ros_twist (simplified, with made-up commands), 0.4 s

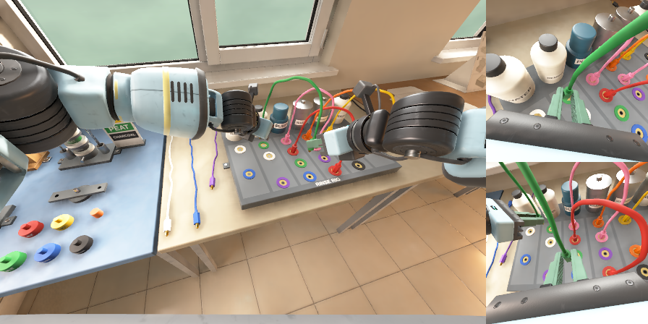R 549 -190 154, 65 27 -71, 38 -93 0, 16. L 665 -57 102, 61 -35 -71, -51 -86 -3, 16. Base. Head 0 48. Camera 226 0 437, 67 0 -74, 0 -100 0

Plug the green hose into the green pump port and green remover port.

right_twist: {linear: {x: 0.043, y: -0.014, z: -0.112}, angular: {x: 0.04, y: -0.10, z: -0.28}}
right_gripper: {position: 0.000}
left_twist: {linear: {x: 0.012, y: -0.020, z: -0.016}, angular: {x: -0.05, y: -0.08, z: -0.02}}
left_gripper: {position: 0.000}
cmd_vel: {linear: {x: 0.000, y: 0.000}, angular: {z: 0.000}}
head: {pan: 0.00, tilt: 0.00}
